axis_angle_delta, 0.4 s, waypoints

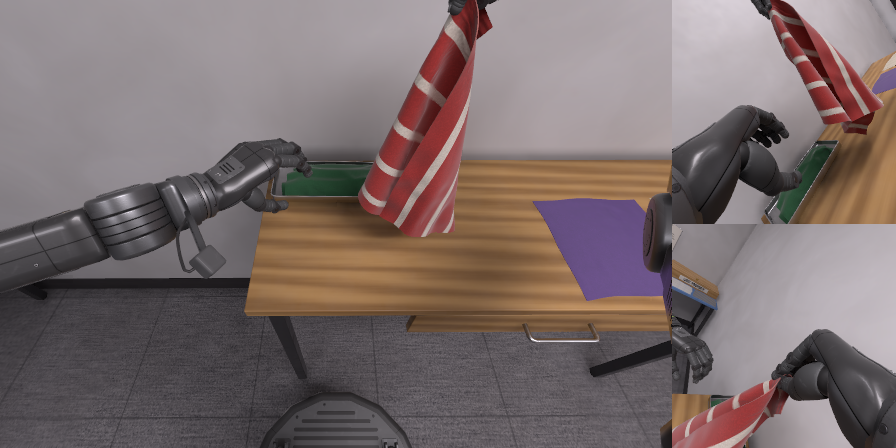R 469 -133 1272, 28 50 -82, 39 72 57, 0, tips 12 42 124, 22 47 125, 4 51 126, -12 47 122, -27 49 109. L 430 71 1032, 45 -45 -77, -54 55 -64, 50, tips 15 -14 125, 21 -79 126, 4 -79 125, -13 -80 122, -28 -82 109. Base. Head 0 50. Camera 88 0 1378, 61 0 -79, 0 -100 0

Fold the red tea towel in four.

right position: 0.0 0.0 0.0; thumb: 0.6 2.9 -1.4; index: -0.4 -1.4 -0.7; middle: 0.1 -1.0 -0.5; ring: 0.0 0.0 0.0; little: 0.0 0.0 0.0
left position: 0.0 0.0 0.0; gripper: 5.0; thumb: 0.0 0.0 0.0; index: 0.0 0.0 0.0; middle: 0.0 0.0 0.0; ring: 0.0 0.1 0.0; little: 0.0 0.0 0.0
base: 0.0 0.0 0.0
